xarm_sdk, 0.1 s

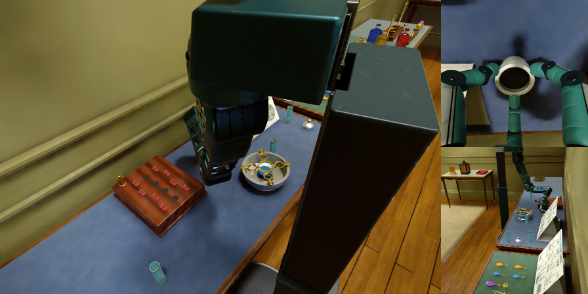R 325 -346 48, 0 1 -100, 74 67 1, 51, tips 0 -33 152, 29 17 152, -30 17 152. Base. Camera -72 323 788, 36 -66 -66, -89 -45 -4
arm.set_servo_cartesian([325.0, -346.3, 48.0, 179.7, -0.4, 132.2])
arm.set_gripper_position(293)
arm.move_thumb(0.0, -32.9, 152.1)
arm.move_index(29.0, 16.8, 152.3)
arm.move_middle(-30.2, 17.4, 152.2)
base.move(0.0, 0.0, 0.0)

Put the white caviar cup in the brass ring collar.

arm.set_servo_cartesian([320.1, -347.2, 67.9, 179.7, -0.4, 132.7])
arm.set_gripper_position(209)
arm.move_thumb(0.0, -17.1, 147.0)
arm.move_index(9.0, 5.3, 143.8)
arm.move_middle(-9.0, 5.5, 143.5)
